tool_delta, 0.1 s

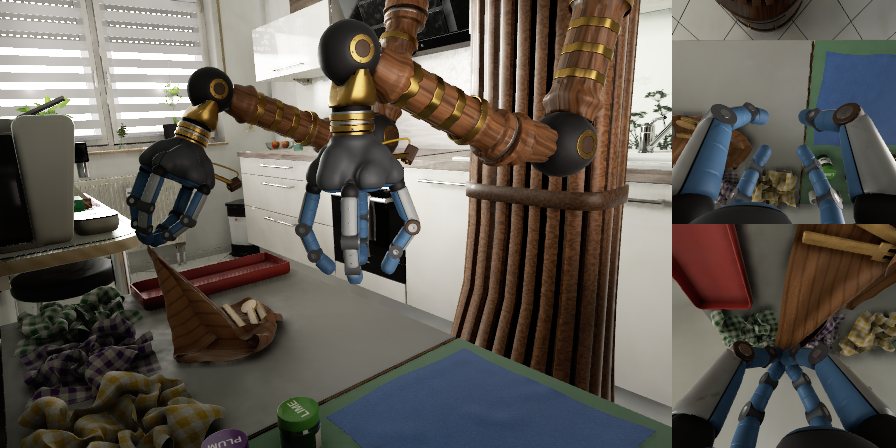R -333 179 777, -39 87 -29, -7 -35 -94, 7, tips 0 -14 177, 7 -1 174, 0 13 175, -10 1 175. L 21 197 627, 0 100 0, 99 0 -15, 64, tips 0 42 179, 42 0 179, 0 -42 179, -42 0 179. Base. Camera 1100, -1 22 98, 100 5 0

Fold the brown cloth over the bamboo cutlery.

R495505488497496500493t500508496i491501495m499489493r511499493 L500500500500500500501t500500500i500500500m500500500r499500500 B500500500
